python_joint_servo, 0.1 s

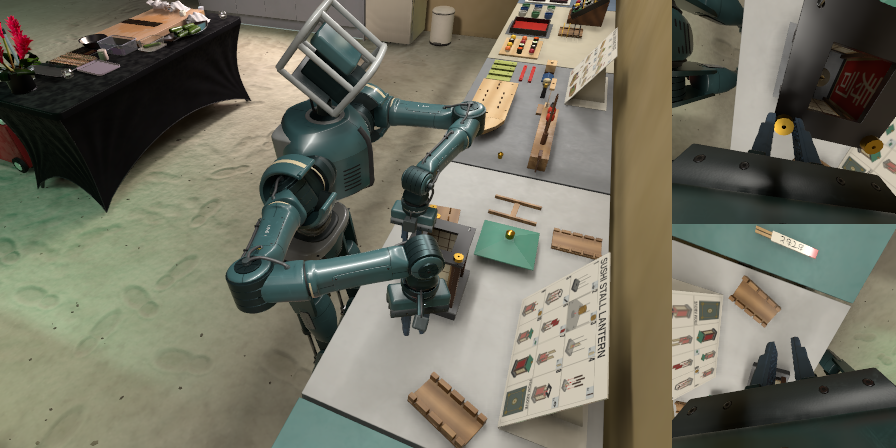R joints 123 75 -112 107 -79 97 -90, 399 -388 320, -1 1 -100, -86 -51 0, 21. L joints 95 4 -94 110 93 -85 -164, 301 -63 235, 0 0 -100, 100 2 0, 24. Torso joints 487. Base. Camera 502 -935 1086, -33 67 -66, 91 41 -4
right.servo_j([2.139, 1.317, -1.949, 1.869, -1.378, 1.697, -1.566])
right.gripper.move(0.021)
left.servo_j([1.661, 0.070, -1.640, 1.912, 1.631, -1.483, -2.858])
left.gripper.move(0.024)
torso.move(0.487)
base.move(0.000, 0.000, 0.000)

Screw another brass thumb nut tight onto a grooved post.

left.servo_j([1.665, 0.065, -1.642, 1.914, 1.627, -1.486, -2.851])
left.gripper.move(0.035)
